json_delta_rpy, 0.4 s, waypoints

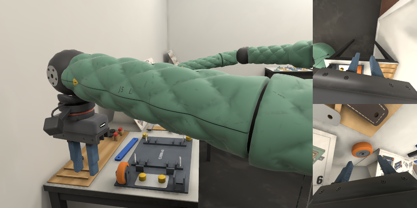R 927 -517 851, 47 47 -74, -71 71 0, 73. L 884 485 953, 0 0 -100, 98 -17 0, 31. Base. Camera 645 860 1218, 19 -94 -29, -98 -19 -3

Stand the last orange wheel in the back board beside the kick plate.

{"right": {"position": {"x": -1.2, "y": 0.3, "z": -31.1}}, "left": {"position": {"x": -0.2, "y": 0.0, "z": 0.1}}, "base": {"forward": -0.1, "left": -0.1, "turn_left": 0.0}}
